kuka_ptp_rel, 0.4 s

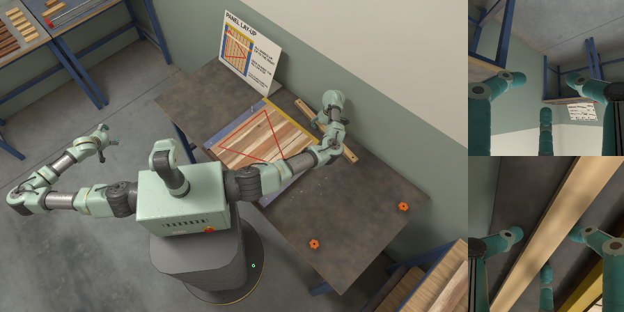R joints 48 66 -46 58 107 -104 -98, 442 -636 868, -1 0 -100, -45 89 1, 66, tips 0 -41 147, 35 20 147, -35 21 147. L joints 62 86 -75 126 62 -59 11, 482 422 988, 68 0 -73, -36 87 -34, 57, tips 0 37 146, 32 -18 146, -31 -18 146. Torso joints 408. Base. Camera -348 -201 2163, 48 2 -88, -10 -99 -8

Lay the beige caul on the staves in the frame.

R: GRIP(44.5)
R: SET_thumb({thumb_x 0.0, thumb_y 12.3, thumb_z 0.1})
R: SET_index({index_x -11.3, index_y -6.3, index_z 0.0})
R: SET_middle({middle_x 11.6, middle_y -5.8, middle_z 0.2})
L: GRIP(57.6)
